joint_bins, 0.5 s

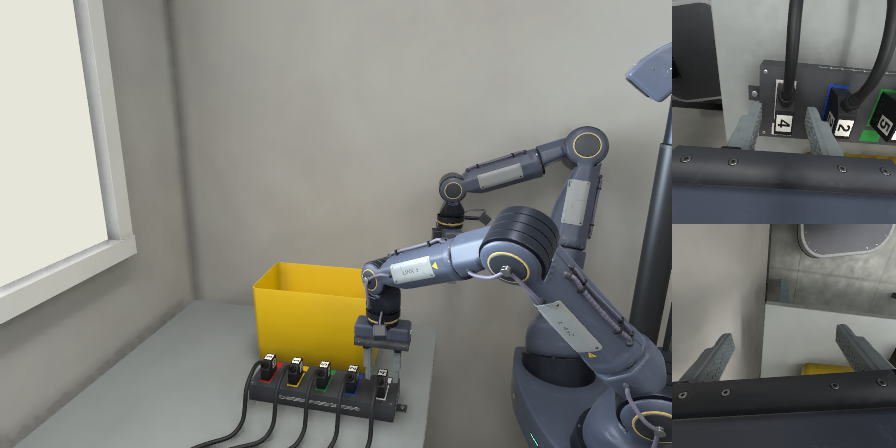R joints 15 -11 2 116 -20 71 -8, 290 -339 189, 0 0 -100, 0 100 0, 110. L joints -21 47 15 84 -31 64 -53, 477 -17 82, 0 0 -100, 98 -21 0, 46. Torso joints 497. Camera 528 878 673, 5 -96 -28, -100 -5 -1

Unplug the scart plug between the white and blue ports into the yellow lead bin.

128 128 128 128 128 128 128 255 129 135 126 130 125 120 130 2 128
